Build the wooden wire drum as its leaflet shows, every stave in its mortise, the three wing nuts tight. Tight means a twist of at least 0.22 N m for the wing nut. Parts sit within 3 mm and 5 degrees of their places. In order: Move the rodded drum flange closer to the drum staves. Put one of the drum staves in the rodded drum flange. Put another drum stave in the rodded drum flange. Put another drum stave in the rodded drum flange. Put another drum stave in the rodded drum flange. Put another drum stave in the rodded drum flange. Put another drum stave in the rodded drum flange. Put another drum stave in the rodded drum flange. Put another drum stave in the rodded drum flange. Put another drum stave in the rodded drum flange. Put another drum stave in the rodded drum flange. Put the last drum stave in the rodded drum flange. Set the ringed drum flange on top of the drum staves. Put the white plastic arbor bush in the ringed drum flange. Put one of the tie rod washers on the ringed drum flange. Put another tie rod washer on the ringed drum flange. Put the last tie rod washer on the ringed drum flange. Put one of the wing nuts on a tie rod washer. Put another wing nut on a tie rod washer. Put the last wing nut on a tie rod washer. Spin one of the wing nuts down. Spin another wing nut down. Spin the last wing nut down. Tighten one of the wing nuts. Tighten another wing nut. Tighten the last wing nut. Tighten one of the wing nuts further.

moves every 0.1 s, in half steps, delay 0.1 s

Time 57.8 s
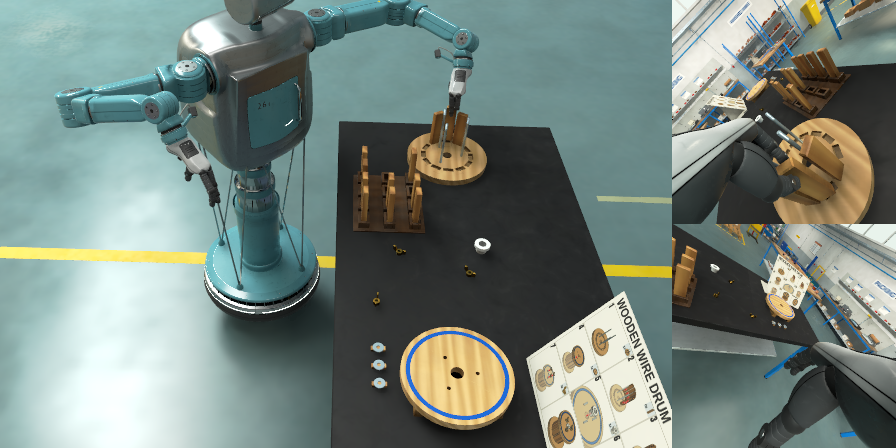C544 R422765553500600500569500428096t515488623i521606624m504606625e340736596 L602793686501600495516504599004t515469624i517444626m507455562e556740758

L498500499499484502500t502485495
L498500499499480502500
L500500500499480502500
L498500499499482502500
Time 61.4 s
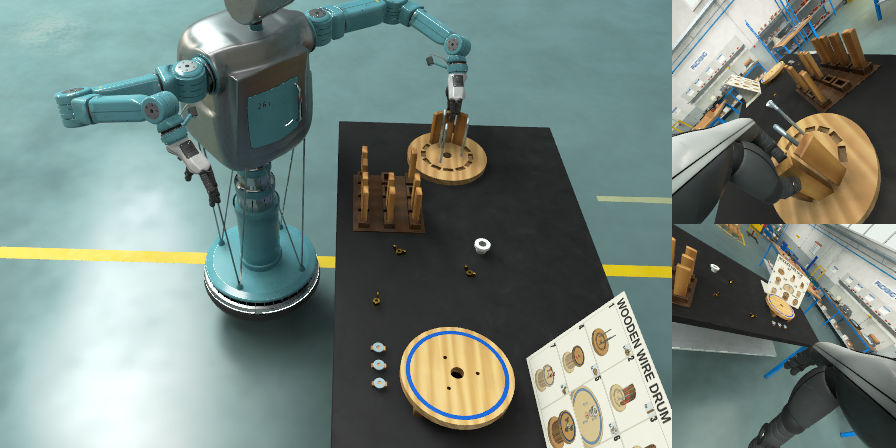C544 R422765553500600500569500428096t515488623i521606624m504606625e340736596 L602798685500600494494506600008t515472624i516441626m507455562e554741762

Lt500512500i499485499m500500504
Lt500514500i500484500m500501505
Lt500508500i500490500m499501507
Lt500502500m499501507
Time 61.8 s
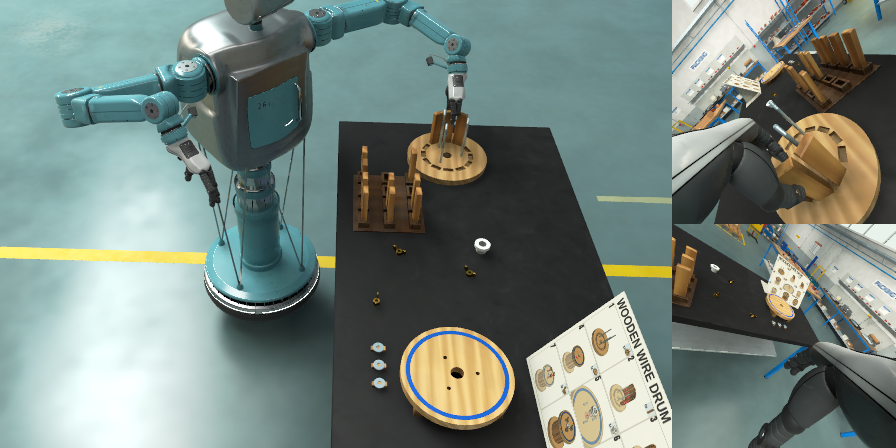C544 R422765553500600500569500428096t515488623i521606624m504606625e340736596 L602798685500600494494506600030t515485624i515424626m507456569e554741762

hold
L500492500m500500503
L500470500
L499446497
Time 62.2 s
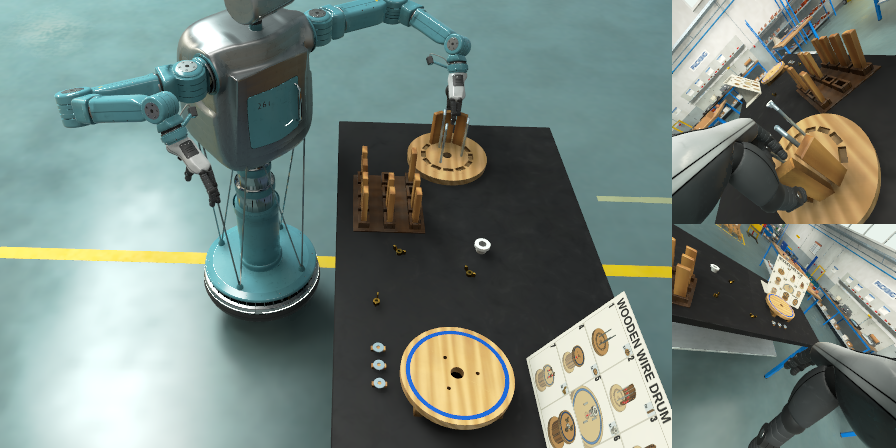C544 R422765553500600500569500428096t515488623i521606624m504606625e340736596 L602795685500600494494506600029t515484624i515423625m506456574e553741762

L493426489
L482424472
L464438447502502501500
L449460426503504499500
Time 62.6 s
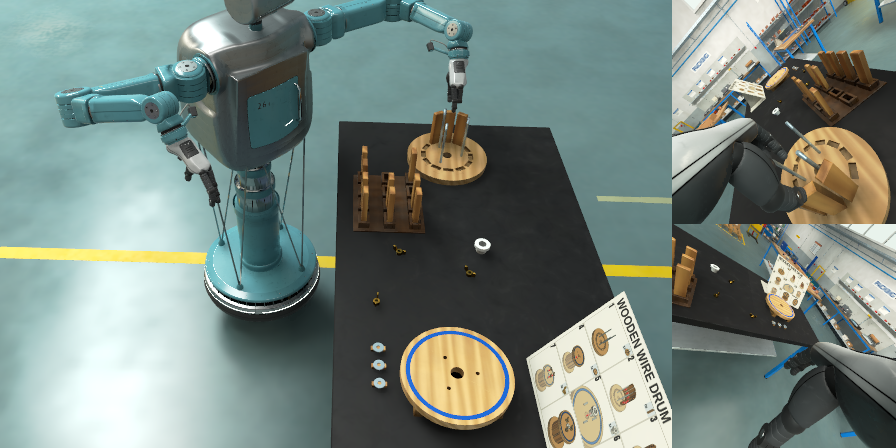C544 R422765553500600500569500428096t515488623i521606624m504606625e340736596 L598781679500600495494505600029t515484624i515423625m506456574e554739761

L440484414503504499500
L438504410503504499500
L438514410503504502500
L438518410502506501500e527492441
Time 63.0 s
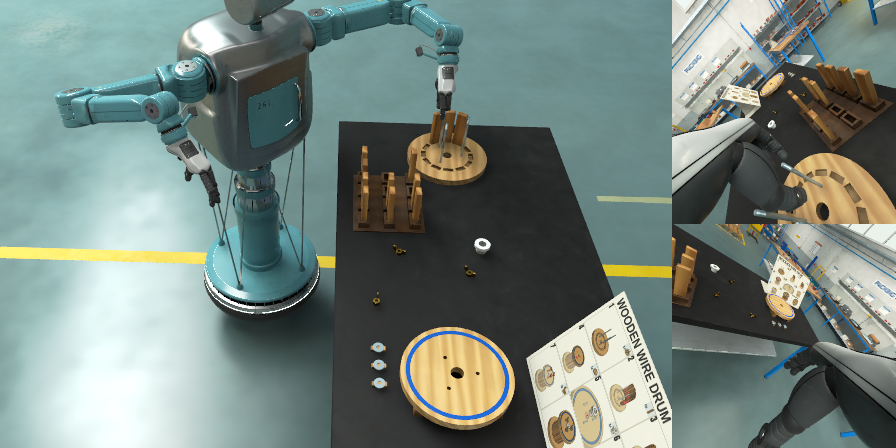C544 R422765553500600500569500428096t515488623i521606624m504606625e340736596 L587780663501600497497503600029t515484624i515423625m506456574e558739755

L438518410502506501500e525490440
L439520413503504499500
L440526414503504499500
L447532422
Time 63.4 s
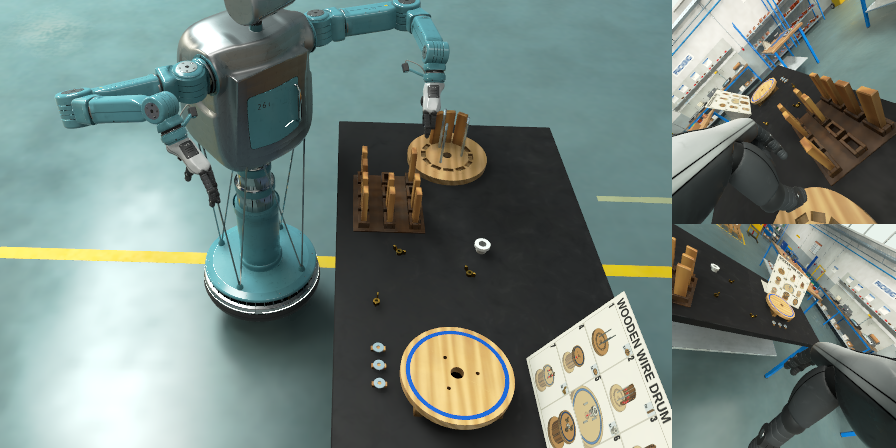C544 R422765553500600500569500428096t515488623i521606624m504606625e340736596 L572784643500600500501500600029t515484624i515423625m506456574e565737738

L463542446500502500500
L478548470500502500500
L493548489
L499538497
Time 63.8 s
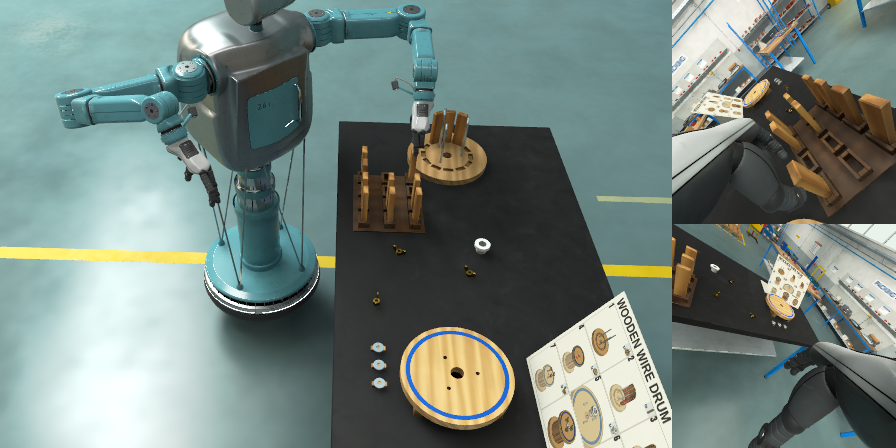C544 R422765553500600500569500428096t515488623i521606624m504606625e340736596 L567793635500600500502500600029t515484624i515423625m506456574e566739731

L501520503
hold
hold
L500500500
Lt500498500i500501500
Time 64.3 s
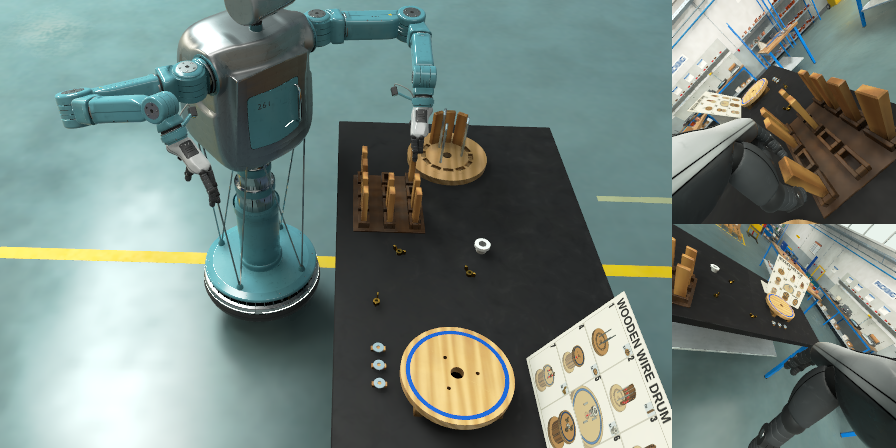C544 R422765553500600500569500428096t515488623i521606624m504606625e340736596 L567796635500600500502500600029t515484624i515423625m506456574e566741730

Lt500495500i500505500
hold
Lt500496500i500505500
Lt500496500i500504500
Lt500496500i500504500
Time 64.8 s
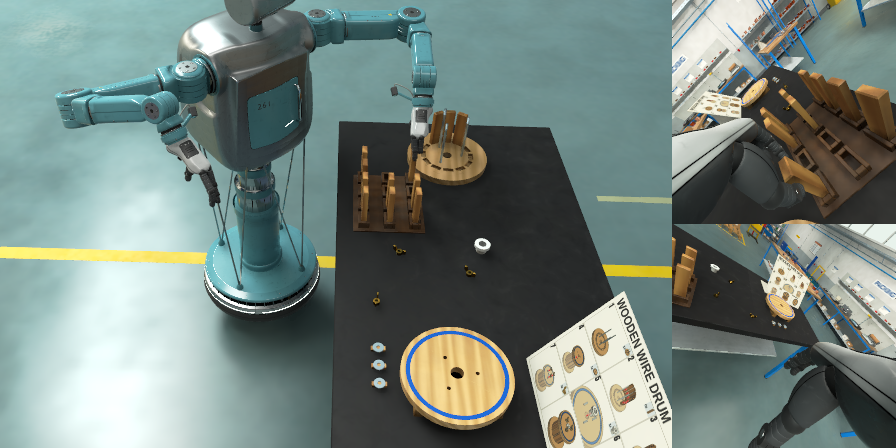C544 R422765553500600500569500428096t515488623i521606624m504606625e340736596 L567796635500600500502500600022t515479624i515428625m506456574e566741730

Lt500496500i500504500
Lt500496500i500505500
L500498500t500499500i500502500
L500482500t500496499i500504499m500500499
L502460501t500490498i501509498m500500497e499480502
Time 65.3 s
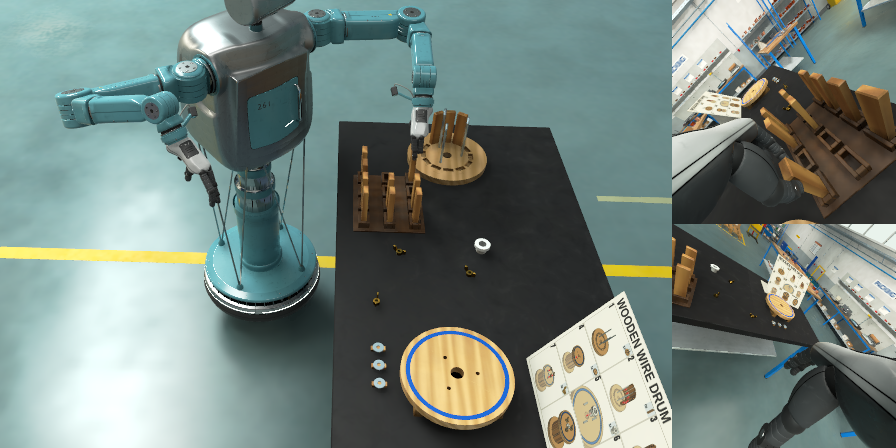C544 R422765553500600500569500428096t515488623i521606624m504606625e340736596 L567796635500600500502500600017t515476625i515431626m506456574e566741730

L514438504t501486496i502514496
L534426509m500500497
L564440518t501486496i502515496m500500497
L589466524502502501500t501486497i501514496m500500497
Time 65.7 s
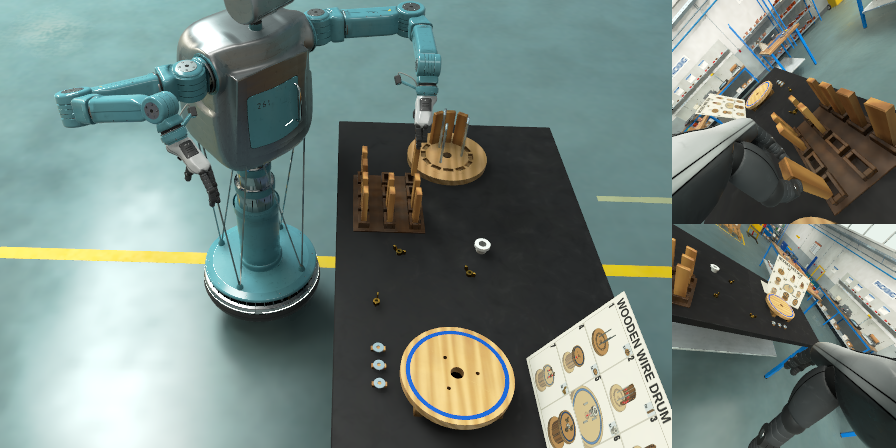C544 R422765553500600500569500428096t515488623i521606624m504606625e340736596 L570785636500600500502500600015t515474624i516433625m506456571e566737731

L603490528m500500497
L606504530500504500500m500500497
L606514530e503506480
L605516532m500500497e503504472
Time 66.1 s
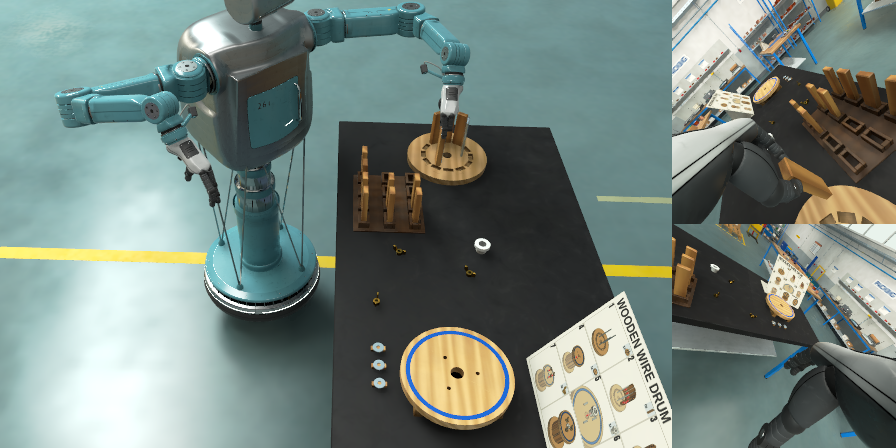C544 R422765553500600500569500428096t515488623i521606624m504606625e340736596 L593781642499600500504500600015t515474624i515433625m506456567e566738730

L603514535501502498500e503506464
L600514543e502510459
L583512552501502498500m500499498e500508469
L559510560e499504490
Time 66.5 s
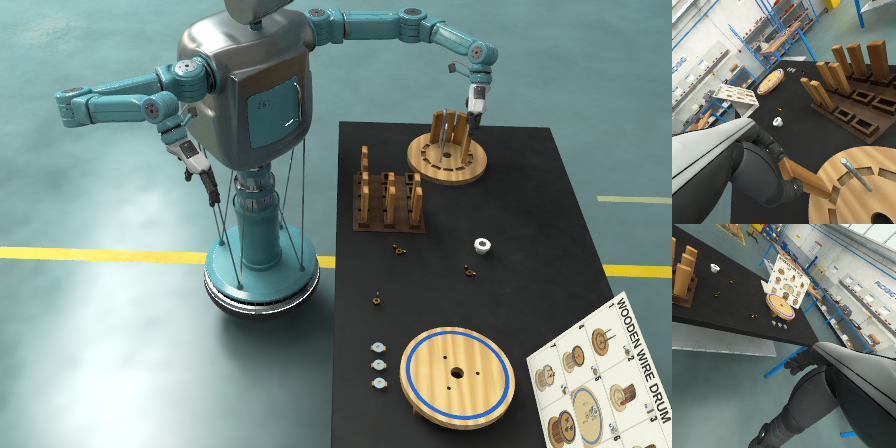C544 R422765553500600500569500428096t515488623i521606624m504606625e340736596 L612784649499600500505500600015t515474624i515433625m506456564e567739723

L531510564501502498500e496504521
L508510564
L498520548
L498526527
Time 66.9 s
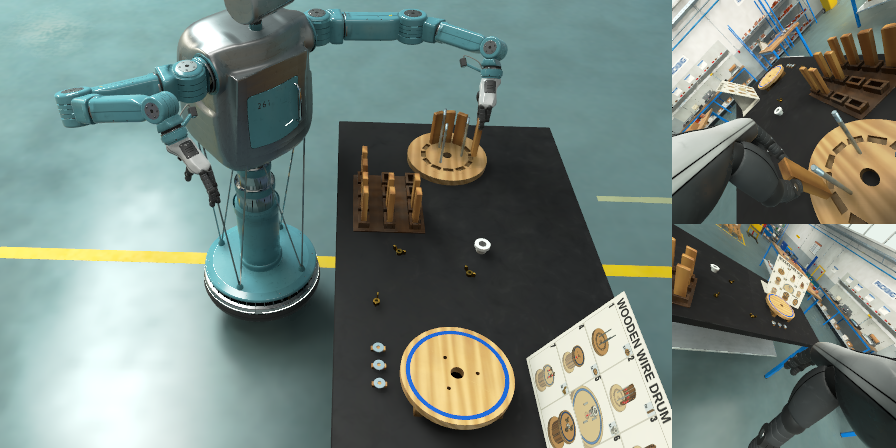C544 R422765553500600500569500428096t515488623i521606624m504606625e340736596 L619786662500600500507500600015t515474624i515433625m506455563e567740726

L499522509
hold
L500502500
hold
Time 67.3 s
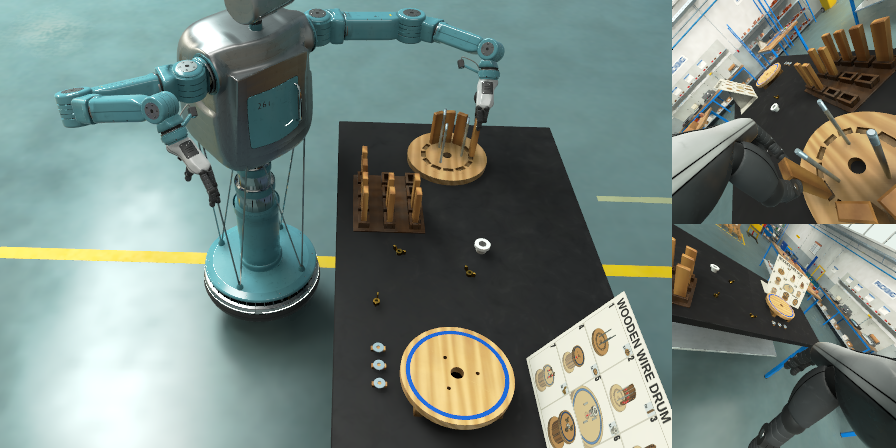C544 R422765553500600500569500428096t515488623i521606624m504606625e340736596 L619790665500600500507500600015t515474624i515433625m506455563e566742729

hold
L498508499500502500500
L497514501499504497500
L499512502
L500508500
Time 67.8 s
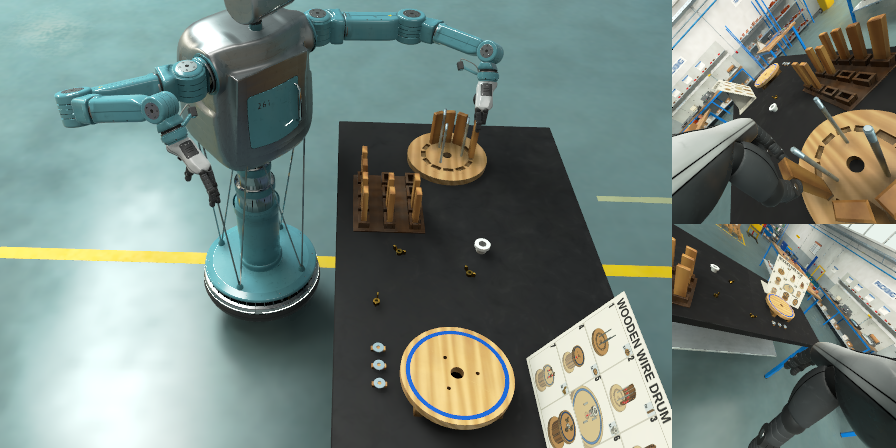C544 R422765553500600500569500428096t515488623i521606624m504606625e340736596 L619792665501600500508500600015t515474624i515433625m506455563e566743730

L500508500
L500508500
L500512500
L500514500
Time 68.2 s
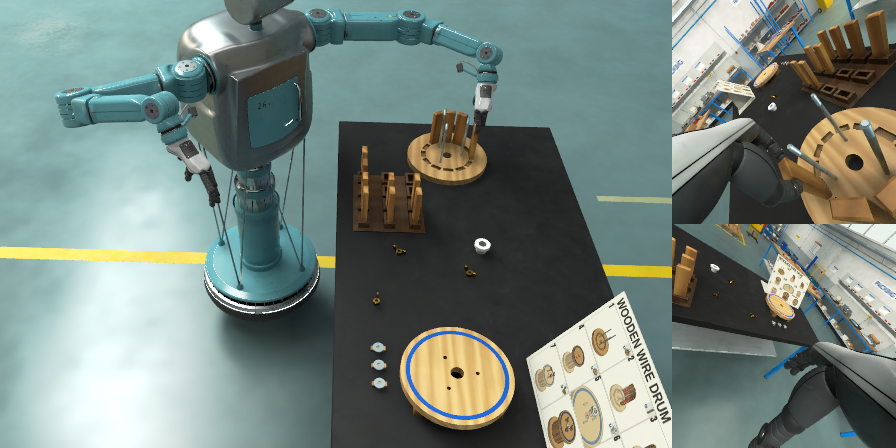C544 R422765553500600500569500428096t515488623i521606624m504606625e340736596 L619794665501600500508500600015t515474624i515433625m506455563e566743730

L500510500
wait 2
Lt500493499i501507499
Lt501500500i500501500
Lt500501500i500499500
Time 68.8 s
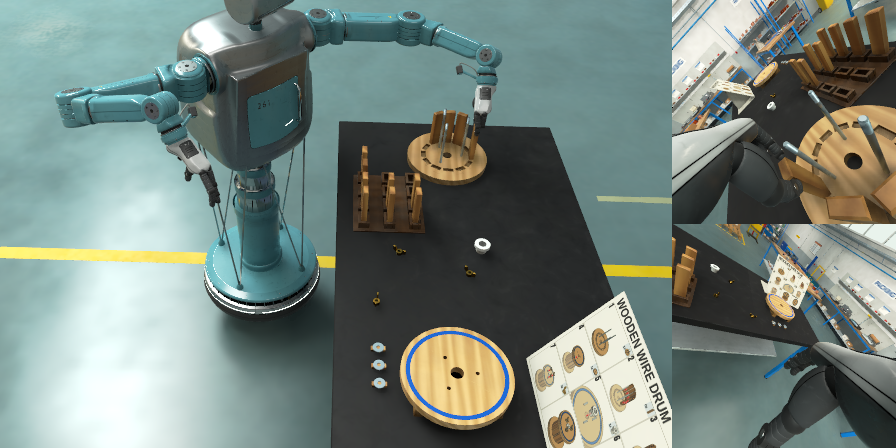C544 R422765553500600500569500428096t515488623i521606624m504606625e340736596 L619795665501600500508500600016t515475624i515432625m506455563e566744730

Lt500502500i500499500
Lt500502500i500498500
Lt500502500i500497500
Lt500507500i500493500m500501504
Lm500501506
